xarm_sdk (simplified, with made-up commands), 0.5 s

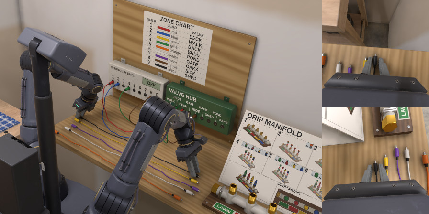R 426 -309 21, -1 -42 -91, -100 2 0, 20. L 435 327 20, 1 43 -90, 100 -1 0, 21. Base. Camera -671 -812 1026, 73 46 -52, 57 -82 7
right.set_servo_cartesian([425.8, -308.7, 20.8, -180.0, -24.8, -90.9])
right.set_gripper_position(158)
left.set_servo_cartesian([434.6, 326.8, 19.5, 179.9, -25.2, 89.5])
left.set_gripper_position(159)
base.move(0.0, 0.0, 0.0)

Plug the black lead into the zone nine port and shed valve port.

right.set_servo_cartesian([425.4, -308.7, 16.2, -179.9, -24.7, -90.9])
right.set_gripper_position(4)
left.set_servo_cartesian([434.3, 326.8, 14.5, 179.8, -25.1, 89.5])
left.set_gripper_position(4)
base.move(-0.2, 0.0, 0.0)
